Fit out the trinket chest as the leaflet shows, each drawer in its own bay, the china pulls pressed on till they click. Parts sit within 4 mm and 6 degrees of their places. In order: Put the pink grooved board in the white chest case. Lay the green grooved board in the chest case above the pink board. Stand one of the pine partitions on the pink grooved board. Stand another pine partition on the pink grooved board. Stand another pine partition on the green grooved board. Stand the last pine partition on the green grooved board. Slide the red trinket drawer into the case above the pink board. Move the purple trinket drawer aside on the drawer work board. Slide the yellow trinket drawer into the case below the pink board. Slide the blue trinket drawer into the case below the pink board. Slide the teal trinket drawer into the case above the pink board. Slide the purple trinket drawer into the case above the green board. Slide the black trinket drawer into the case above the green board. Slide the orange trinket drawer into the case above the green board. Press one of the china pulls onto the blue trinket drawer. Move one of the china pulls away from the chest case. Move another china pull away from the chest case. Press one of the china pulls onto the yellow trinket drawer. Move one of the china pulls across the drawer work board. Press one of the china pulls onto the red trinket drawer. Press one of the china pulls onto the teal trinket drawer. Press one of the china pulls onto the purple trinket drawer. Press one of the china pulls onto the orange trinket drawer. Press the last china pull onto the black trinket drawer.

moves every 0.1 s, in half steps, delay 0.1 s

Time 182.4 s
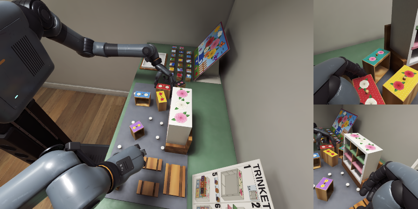C550 R484623298482591538589499545019t517529623i525565625m506565625r487540567e393586223 L518662417491587451402500520080t516500624i528404625m506404624r487460562e409617445

Lr500500497
L500494500
L500488500r500499498
L500482500
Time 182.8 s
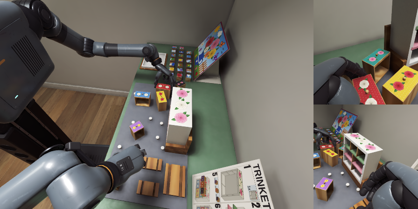C550 R484623298482591538589499545019t517529623i525565625m506565625r487540567e393586223 L518661417491587451402500520080t516500624i528403625m506404624r487459559e409617445

L498476501
L498474501r500499499
L500478500
L500488500
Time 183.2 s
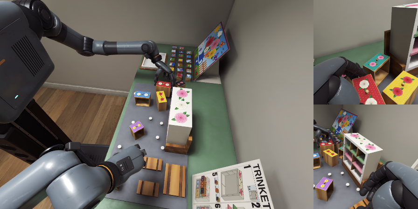C550 R484623298482591538589499545019t517529623i525565625m506565625r487540567e393586223 L517656417491587452402500520080t516500624i528403625m506404624r487458557e409616447

hold
L500498500
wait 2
L486494504510502494500
L471488511523504488500
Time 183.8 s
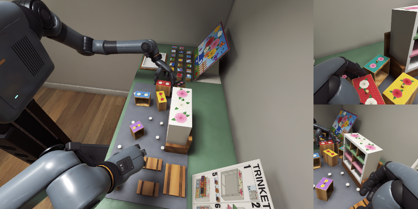C550 R484623298482591538589499545019t517529623i525565625m506565625r487540567e393586223 L517656417491587452402501520080t516500624i528403625m506404624r487458557e407616447

L460482515533508482500
L457476515539510476500
L463474509543514471500
L473472502545516470500
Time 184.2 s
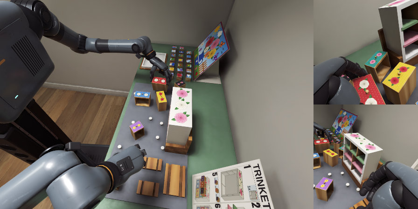C550 R484623298482591538589499545019t517529623i525565625m506565625r487540567e393586223 L509652421504597477404510527080t517500624i528403625m506404624r487458557e395614452

L481472493542520469500
L486472485539524469500
L487472475538526467500
L491472466536528466500
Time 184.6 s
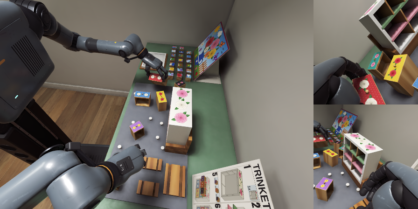C550 R484623298482591538589499545019t517529623i525565625m506565625r487540567e393586223 L506645420527596506414521547080t517500624i528403625m506404624r487458557e387613453

L491476454534532467500
L491480447533534470500
L490484438530538469500
L489490432529540470500
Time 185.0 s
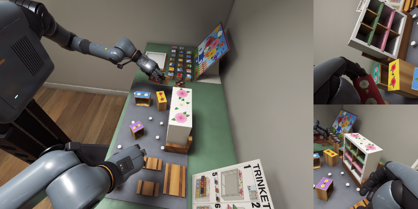C550 R484623298482591538589499545019t517529623i525565625m506565625r487540567e393586223 L505640410552583520435524572080t517500624i528403625m506404624r487458557e383612454

L485496427525542473500
L484502421524544474500
L483510419523546476500
L481518416521546477500
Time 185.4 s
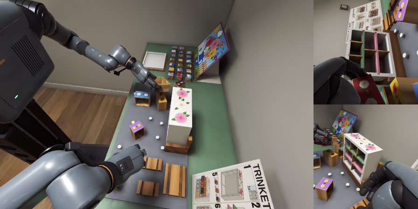C550 R484623298482591538589499545019t517529623i525565625m506565625r487540567e393586223 L502639393574566514467517593080t517500624i528403625m506404624r487458557e386609456

L483528419521546480500
L487534421518546484500
L500532434513540487500
L513528452511530491500
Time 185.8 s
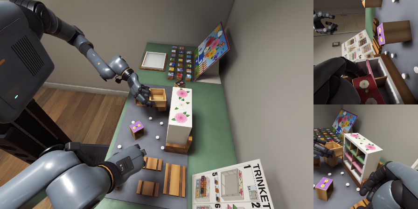C550 R484623298482591538589499545019t517529623i525565625m506565625r487540567e393586222 L499644374585553495502505600080t517500624i528403625m506404624r487458557e397606459

L522520470507518496500
L524508485502508499500
L516500495500504500500
L504500500
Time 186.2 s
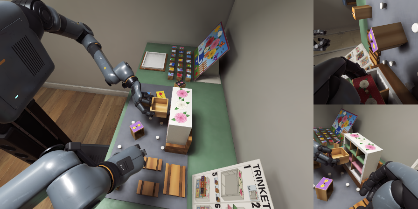C550 R484623297482591538589499545019t517529623i525565625m506565625r487540567e393586222 L503648368586550488514500599080t517500624i528403625m506404624r487458557e406604459

hold
hold
L500498500
L503496501501500497500
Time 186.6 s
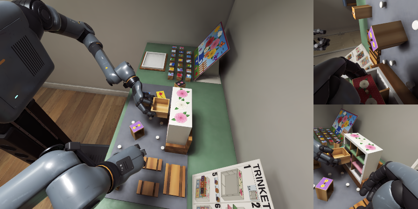C550 R484623298482591538589499545019t517529623i525565625m506565625r487540567e393586223 L504648368586550487515500599080t517500624i528403625m506404624r487458557e406604459

L504496500
L506498499
L506500499
L507500500
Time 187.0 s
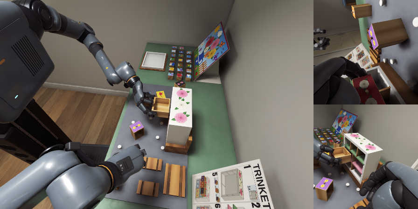C550 R484623298482591538589499545019t517529623i525565625m506565625r487540567e393586223 L505647368586549487515500599080t517500624i528403625m506404624r487458557e407604459

L507500500
L509500499
L509500499
L509498499
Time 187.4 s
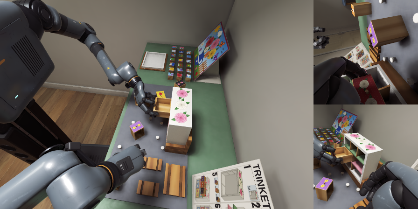C550 R484623298482591538589499545019t517529623i525565625m506565625r487540567e393586223 L507647368586549487515500599080t517500624i528403625m506404624r487458557e408604458

hold
L502500499i500508501m499514500r500499499
hold
hold
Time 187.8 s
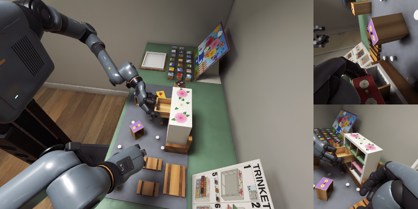C550 R484623298482591538589499545019t517529623i525565625m506565625r487540567e393586223 L508647368586549487515500599080t517500624i528403625m506404624r486457556e409604458

L511500498
L524500497499500498500
L535500495499502498500
L539500495
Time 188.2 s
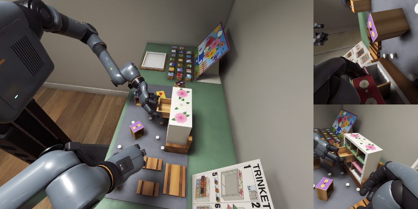C550 R484623298482591538589499545019t517529623i525565625m506565625r487540567e393586223 L512647367587548487515500599080t517500624i528403625m506403625r486457556e413604457

L536500497
L528500497
L515500498
hold
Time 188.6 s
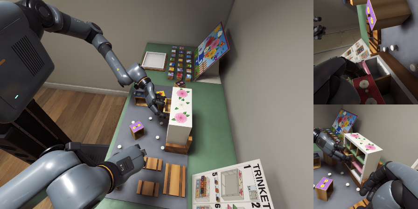C550 R484623298482591538589499545019t517529623i525565625m506565625r487540567e393586222 L518647366586548486516500599080t517500624i528403625m506403625r486457556e419603456

L500498500499500498500
hold
hold
Lt501483501i500506501m499511500
Lt500494500i500502500m500504500
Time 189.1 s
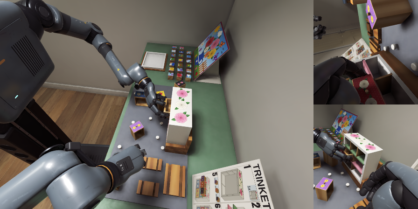C550 R484623298482591538589499545019t517529623i525565625m506565625r487540567e393586223 L518647366587548486516501599080t517500624i528403625m506403625r486457556e419603456

Lt500501500i500499500m500499500
Lt500501500i500499500
Lt500501500i500498500m500498500
Lt500501500i500498500m500498500
Lt500507500i500495499m500494500r500501502
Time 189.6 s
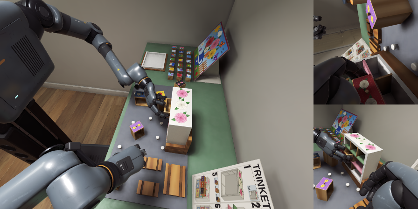C550 R484623298482591538589499545019t517529623i525565625m506565625r487540567e393586223 L518647366587548486516500599085t517502623i528400625m506401625r486457556e419603456

Lt500509499i501494499m500493500r500501505
Lm500495500r500501505
Li500499500r500501505
Lr500501505
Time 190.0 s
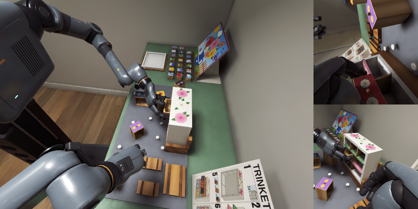C550 R484623298482591538589499545019t517529623i525565625m506565625r487540567e393586223 L518647366587548486516500599096t517511623i529394623m506394625r487458561e419603456

Lr500501504
L497500499r500501503
L486502499
L475502497
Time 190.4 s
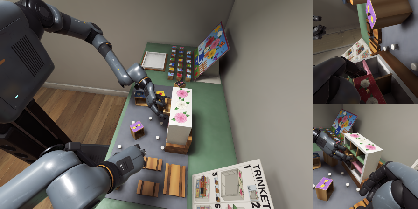C550 R484623298482591538589499545019t517529623i525565625m506565625r487540567e393586223 L518647366587548486516500599096t516512622i529395624m506394625r487460566e417603456

L468500487
L469498472
L479500462e486532478
L493502458e499530472
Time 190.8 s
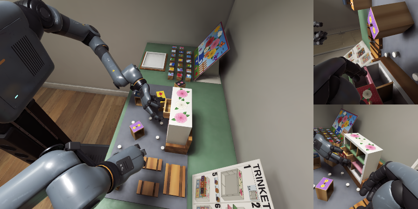C550 R484623298482591538589499545019t517529623i525565625m506565625r487540567e393586223 L511647362587547486516501599096t516512622i529395624m506394625r487460566e413608453

L507502465e512520474
L520500476e521510480
L529500487e529502487
L535500495e531494490
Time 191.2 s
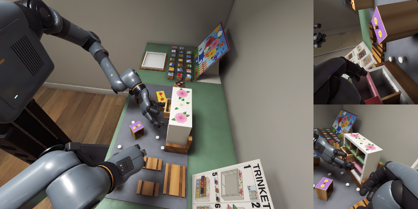C550 R484623297482591538589499545019t517529623i525565625m506565625r487540567e393586223 L514648355587548486516500599096t517512622i529395624m506394625r487460566e417611449

L528500497e526492493
L521498496e520494495
Le510498496
hold
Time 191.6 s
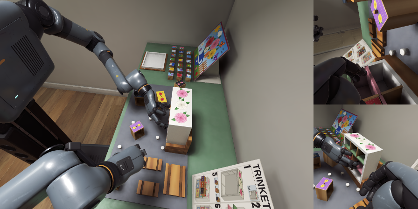C550 R484623298482591538589499545019t517529623i525565625m506565625r487540567e393586223 L519647354587548486515500599096t518512622i529395624m506394625r487460566e421610447

L501500502
L497502502
hold
hold
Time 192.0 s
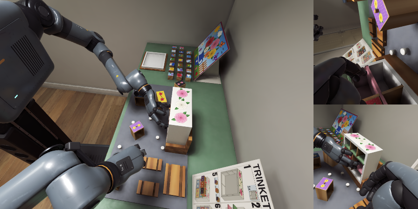C550 R484623298482591538589499545019t517529623i525565625m506565625r487540567e393586223 L519648355587548486515501599096t517512622i529395624m506394625r487460566e421611447

hold
R499512522499500498500t500494500i501506500m500505500 L486496508499498503500
R500524545496498498500t500488500i501511500m500511500 L473494521500496507500
R500534566495494496500t500484500i501516500m500516500 L469490545498488515500
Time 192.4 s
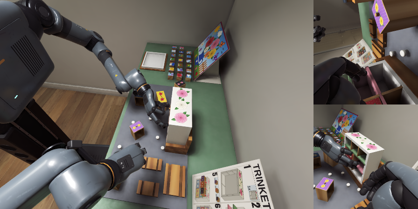C550 R484625302482591537589499546030t517524623i526570625m506570625r487540567e396589224 L516647357586550487514501599096t517512622i529395624m506394625r487460566e418610450

R500542580492494495500t500483500i502517500m500517500 L473484571496480524500e461478540
R500546587492494495500t500483500i502517500m500517500 L478482591497472533500
R499546590492494495500i501511500 L486480603494468539500
R498548588492494495500 L490480605490466541500
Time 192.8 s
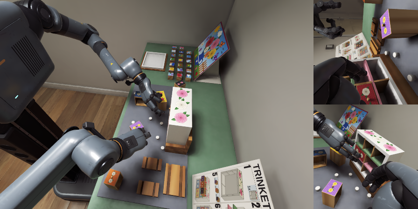C550 R484635320483594530586499550070t517504624i528591625m506591625r487540567e405600232 L511644376573568501494506600096t517512622i529395624m506394625r487460566e411601460

R498548588491494494500 L488482606491464543500
R498548588491494494500 L485482601490464544500
R498544584494494494500 L483480595485464544500
R498538569495494496500 L481478587483466545500
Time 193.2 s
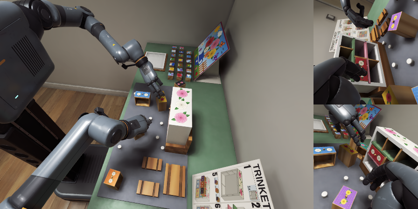C550 R484646339485596524584499555074t517501623i528592625m506592625r487540567e414611244 L507640399546589510465508593096t517512622i529395624m506394625r487460566e408583469

R499528552495496496500 L480474578482468544500
R499516529 L482470565480470543500e496428512
L483470555476472545500e497446507
L487464543473474545500e499468503
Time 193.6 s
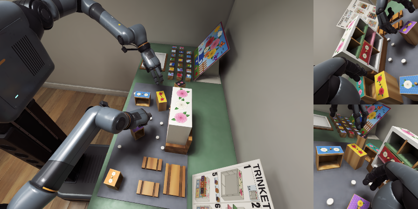C550 R484650347486597521583499556074t517501624i528592625m506592625r487540567e417615250 L501635414512599502442506581096t517512622i529395624m506394625r487460566e406567473

L490460534472476546500e509484499
L498462523471480544500
L505464511470484539500
L511474503473490533500
